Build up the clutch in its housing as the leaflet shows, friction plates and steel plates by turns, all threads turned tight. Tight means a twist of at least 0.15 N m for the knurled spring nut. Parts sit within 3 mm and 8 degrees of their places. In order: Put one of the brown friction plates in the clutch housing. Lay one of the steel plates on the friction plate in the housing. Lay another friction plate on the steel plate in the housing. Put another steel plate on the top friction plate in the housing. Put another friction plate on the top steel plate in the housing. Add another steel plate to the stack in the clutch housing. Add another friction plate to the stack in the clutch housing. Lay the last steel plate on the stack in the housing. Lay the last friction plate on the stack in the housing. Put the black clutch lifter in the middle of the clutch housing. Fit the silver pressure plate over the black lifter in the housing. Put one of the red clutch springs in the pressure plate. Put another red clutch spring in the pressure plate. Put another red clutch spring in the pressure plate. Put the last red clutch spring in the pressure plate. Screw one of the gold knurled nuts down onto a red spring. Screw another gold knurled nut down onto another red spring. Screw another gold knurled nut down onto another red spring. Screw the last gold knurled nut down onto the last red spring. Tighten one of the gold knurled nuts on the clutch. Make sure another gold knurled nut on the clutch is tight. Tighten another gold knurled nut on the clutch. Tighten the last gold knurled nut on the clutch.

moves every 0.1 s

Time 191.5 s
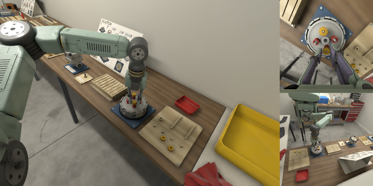C542 R503609360500600500600500502025e413546354

R500500500500447500484
R500500500500488500500
R500500500500533500500
R500500500500557500500
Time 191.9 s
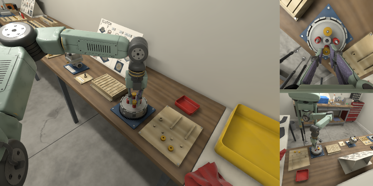C542 R503609360500600500600500500020e413547355

R500500500500561500500
R500500500500561500500e501521506
R500500500500561500500
R501500500500561500500
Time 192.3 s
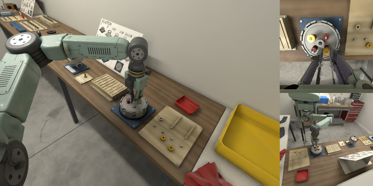C542 R503609360500600500553500415019e413556358

R501500500500562500500
R501500500500561500500
R501500500500562500500
R501500499500561500500
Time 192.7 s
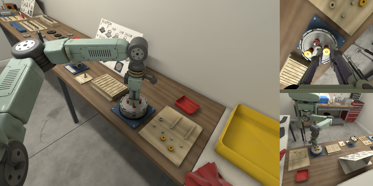C542 R503609360500600500479500402019e413560358

R501500499500561500500
R501500499500562500500e501500500
R501500499500561500500e500494499
R501500498500562500500
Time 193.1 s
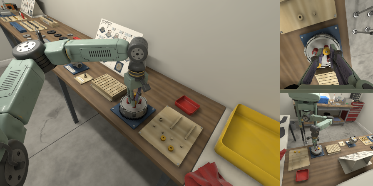C542 R503609360500600500410500456019e414561359

R501500498500561500500
R501500498500562500500e502498500
R501500498499553500510e501493499
R501500498499511500505
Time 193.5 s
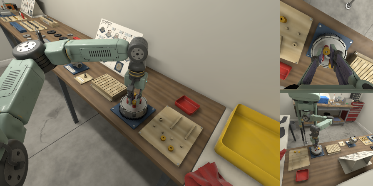C542 R503609360500600500405500531021e414561359

R500500498500467500500
R500500499500443500500
R500500500500440500500
R500500501500440500500
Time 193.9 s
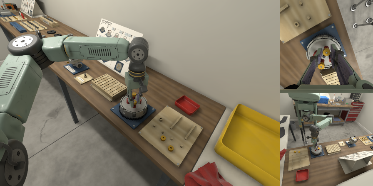C542 R503609360500600500411500455024e413557358

R500500501499439500500
R499500501499438500500
R499500500500439500500
R499500500500439500500
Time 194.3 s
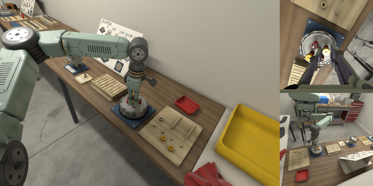C542 R503609360500600500480500402024e413550356

R500500500500439500500
R500500500500440500500e500494498
R500500500500439500500e500498499
R500500500500439500500e499500500
